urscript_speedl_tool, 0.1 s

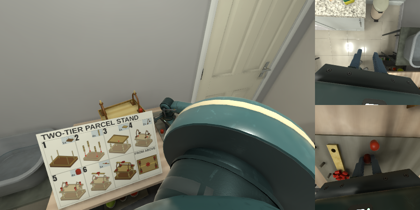R 72 564 505, 11 99 7, -57 0 82, 21. L -608 248 -231, -27 96 -4, -12 1 99, 34. Base. Head -56 36. Camera 1413, 0 59 81, 100 0 0

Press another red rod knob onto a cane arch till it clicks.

speedl(in_tool([0.004, 0.003, 0.000, 0.00, 0.00, 0.00]), a=5) # right
rq_move(255) # right
speedl(in_tool([0.000, 0.000, 0.000, 0.00, 0.00, 0.00]), a=5) # left
rq_move(177) # left
set_base([0.000, 0.000, 0.00])
set_head([0.00, 0.00])
